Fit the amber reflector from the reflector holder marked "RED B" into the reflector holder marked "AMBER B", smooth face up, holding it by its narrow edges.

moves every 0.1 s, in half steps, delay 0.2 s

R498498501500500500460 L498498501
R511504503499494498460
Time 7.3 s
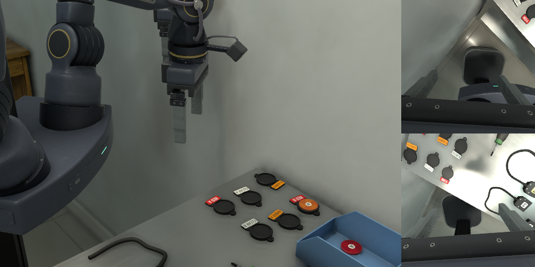C528 R496609452500600500476500403110e426525426 L486605534500600500476500403110e426522579

R532514507501486496460
R557526514503478495460
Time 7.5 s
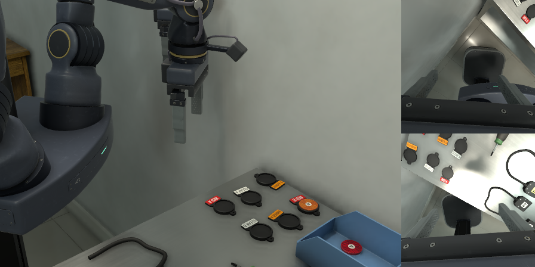C528 R496609452500600500476500403110e426525426 L486604534500600500476500403110e426522579

R576536520502472493460
R587542523501470491464 L497500499
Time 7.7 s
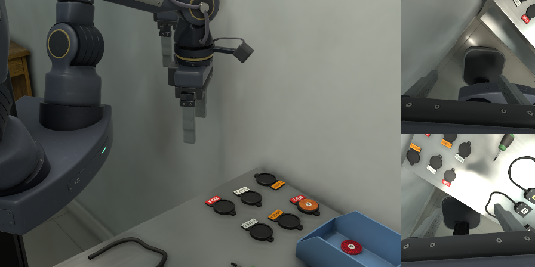C528 R500611453502600500482501402087e429526426 L486604534500600500476500403110e426522579

R589546522501468491500
R588548520501470491500
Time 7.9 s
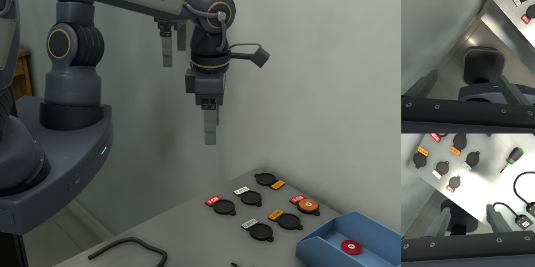C528 R509615455504600501493502400058e436529427 L486604534500600500476500403110e426522579

R586548521501470491500
R584550522501470491500
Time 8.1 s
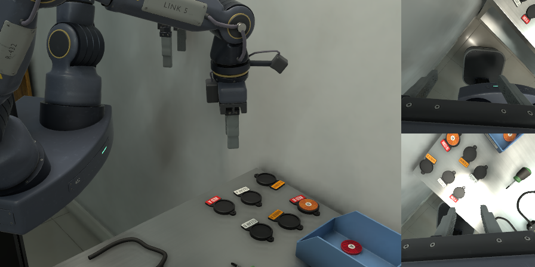C528 R519620458506600503505502400044e444533429 L486605534500600500476500403110e426522579

R584554522503468491500
R580556521503468491500
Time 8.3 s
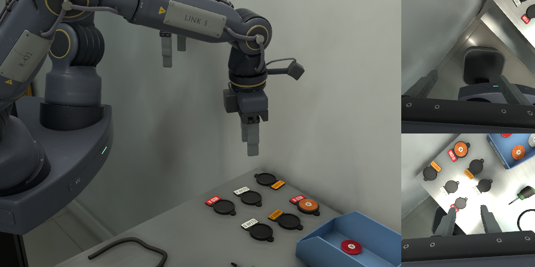C528 R528625460508600504515503401044e452539430 L486605534500600500476500403110e426522579

R579560519501468489500
R577564518501470489500
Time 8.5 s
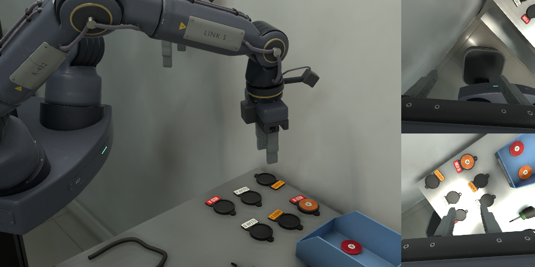C528 R536631462510599506527503404044e460545432 L486605534500600500476500403110e426522579

R575568518501470491500
R564566516503470491500
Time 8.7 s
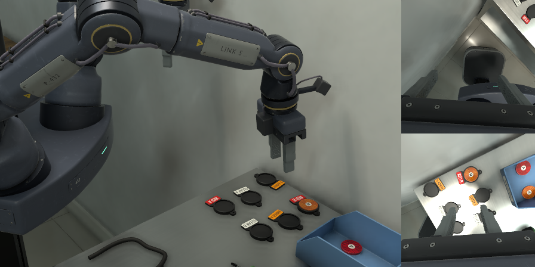C528 R545638464513599508538502407044e466552433 L486605534500600500476500403110e426522579

R550564513503468491500
R536552508501472491500
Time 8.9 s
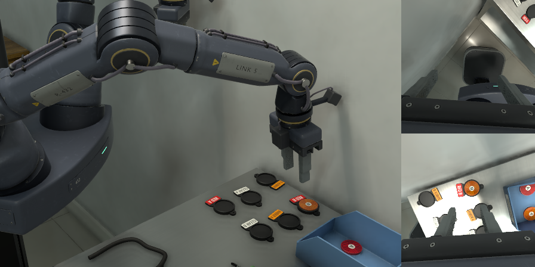C528 R553645467514599510548502412044e472561436 L486605534500600500476500403110e426522579

R525542507500478492500
R512522505500486494500
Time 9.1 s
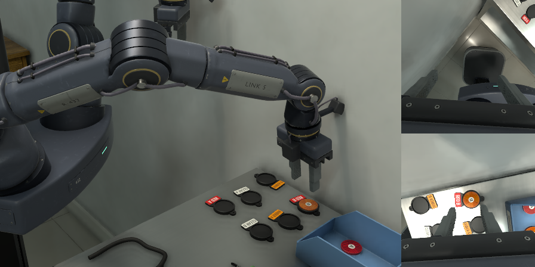C528 R557652468515598513558502418044e476569437 L486605534500600500476500403110e426522579

R503508501
hold
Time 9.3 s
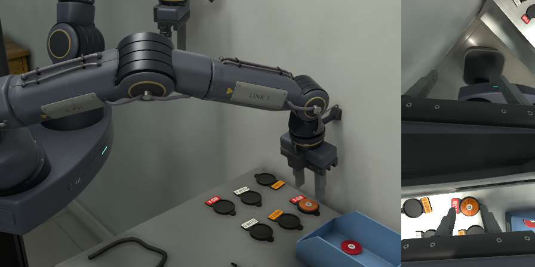C528 R560656469517598514563500423044e478574438 L486605534500600500476500403110e426522579

hold
hold
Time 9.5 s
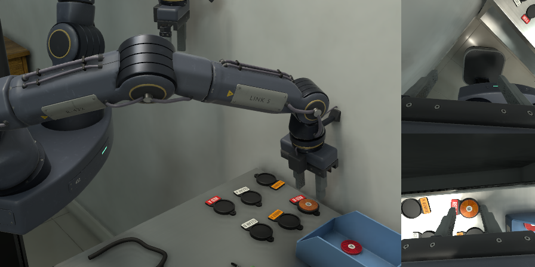C528 R560657469517597514564500423044e479575438 L486605534500600500476500403110e426522579

hold
hold
R496496499
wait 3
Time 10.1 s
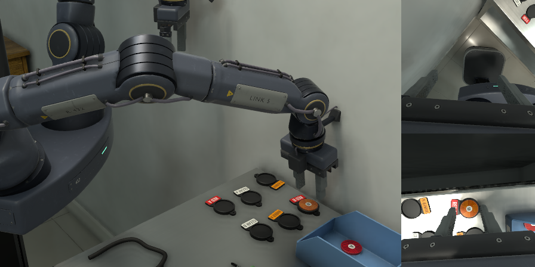C528 R560656469517597514564500423044e479575438 L486605534500600500476500403110e426522579

R502516499502498499500
R504530501
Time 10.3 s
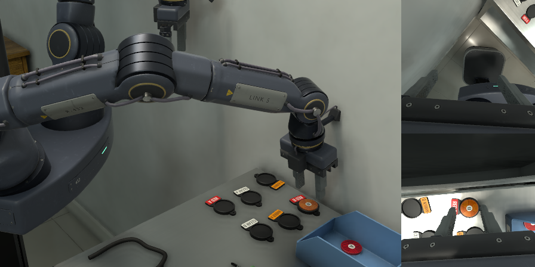C528 R560656469517597514564500423044e478575437 L486605534500600500476500403110e426522579

R504534501
R500524500
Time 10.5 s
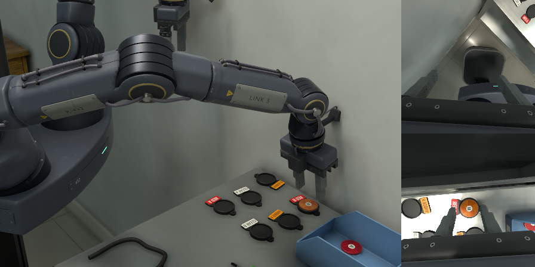C528 R560657469517597515565500424044e479576437 L486605534500600500476500403110e426522579

R497516499
R497510499
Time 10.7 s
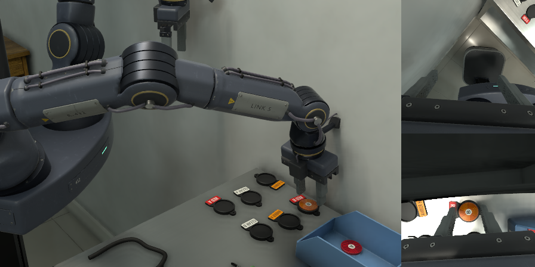C528 R561661469517597515565500424044e480579438 L486605534500600500476500403110e426522579

hold
hold
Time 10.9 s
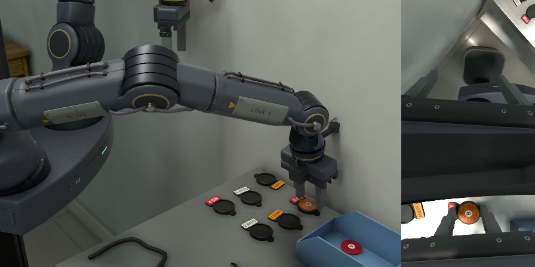C528 R561663469517597515565500424044e480580438 L486605534500600500476500403110e426522579

R497500499500500500497
hold
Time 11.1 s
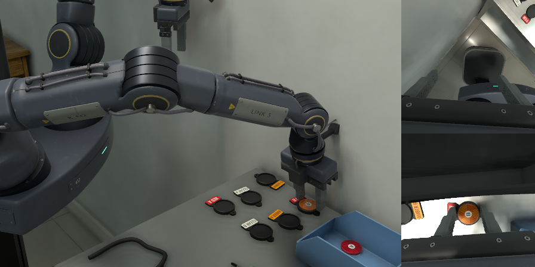C528 R561664469517597515565500424044e480580438 L486605534500600500476500403110e426522579

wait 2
R497502499500500500497
hold
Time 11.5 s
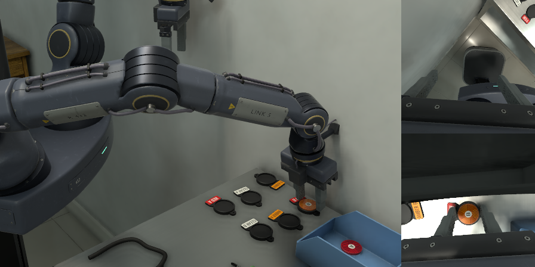C528 R561664469517597515565500424042e480580438 L486605534500600500476500403110e426522579

R498500501500500500497
hold
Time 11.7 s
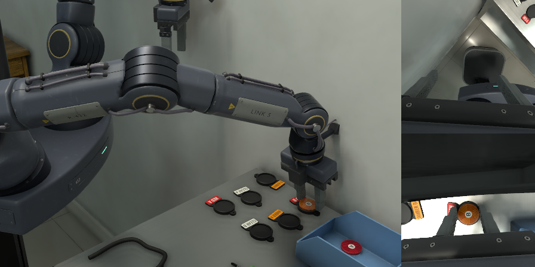C528 R561664469517597515565500424040e480580438 L486605534500600500476500403110e426522579

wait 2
R497494499
R496486501
R492474509
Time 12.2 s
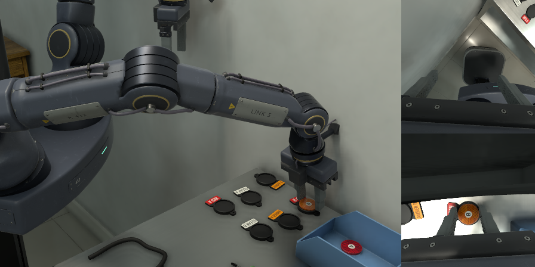C528 R561664469517597515565500424039e480580438 L486605534500600500476500403110e426522579

R483466520
R470468539
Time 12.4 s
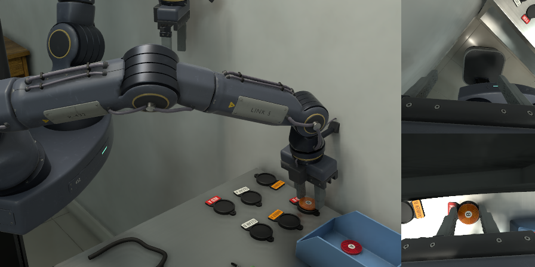C528 R561662469517597515565500424039e480579438 L486605534500600500476500403110e426522579

R459472557
R451480566e488462514
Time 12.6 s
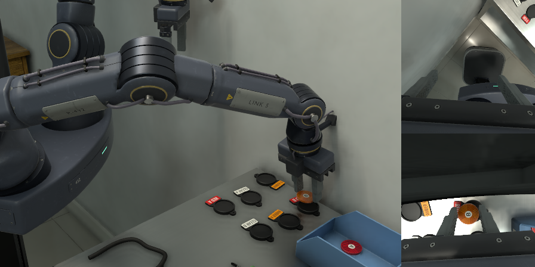C528 R559659471517597515565500424039e479576438 L486605534500600500476500403110e426522579

R450488566
R448494569
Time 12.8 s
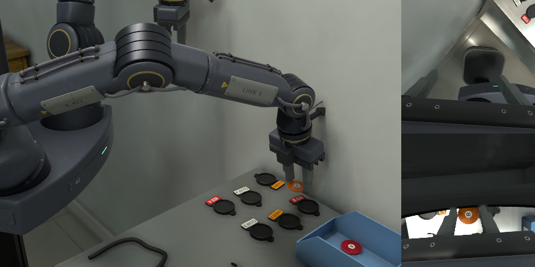C528 R554656478518597515565500424039e478571439 L486605534500600500476500403110e426522579

R450494566
R460498552
